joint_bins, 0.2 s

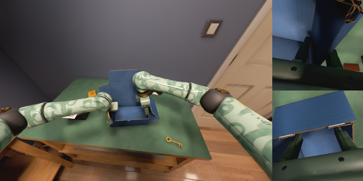R joints 82 14 -82 84 114 -125 19, 503 -69 87, -1 -17 -99, -100 -5 2, 70. L joints 74 37 -89 107 69 -91 106, 525 150 35, 43 1 -90, -5 100 -1, 33. Torso joints 299. Base. Camera 162 -2 541, 74 -2 -67, -2 -100 0

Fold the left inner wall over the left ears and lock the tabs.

128 128 128 128 128 128 128 164 128 128 128 128 128 127 129 0 128 128 128 128
